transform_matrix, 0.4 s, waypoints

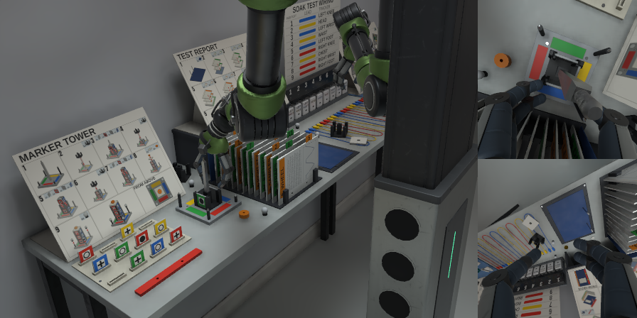R 329 -515 265, 29 -11 -95, 34 94 0, 49, tips 0 -34 145, 12 33 146, -12 33 146. L 505 -32 67, -4 18 -98, 97 23 1, 38, tips 0 28 145, 12 -30 146, -12 -24 145. Base. Camera -380 841 715, 60 -68 -43, -77 -64 -6
right matrix: -0.896 0.340 0.287 0.329 0.323 0.940 -0.105 -0.515 -0.305 -0.002 -0.952 0.265; gripper: 0.049; thumb: 0.000 -0.034 0.145; index: 0.012 0.033 0.146; middle: -0.012 0.033 0.146
left matrix: -0.230 0.973 -0.035 0.505 0.956 0.232 0.178 -0.032 0.182 0.007 -0.983 0.067; gripper: 0.038; thumb: 0.000 0.028 0.145; index: 0.012 -0.030 0.146; middle: -0.012 -0.024 0.145
base: 0.000 0.000 0.000

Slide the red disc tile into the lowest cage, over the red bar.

right index: 0.012 0.032 0.146; middle: -0.012 0.032 0.146
left matrix: -0.351 0.936 -0.038 0.508 0.930 0.353 0.103 -0.029 0.110 0.001 -0.994 0.157; gripper: 0.042; thumb: 0.000 0.030 0.145; index: 0.012 -0.029 0.147; middle: -0.012 -0.029 0.147
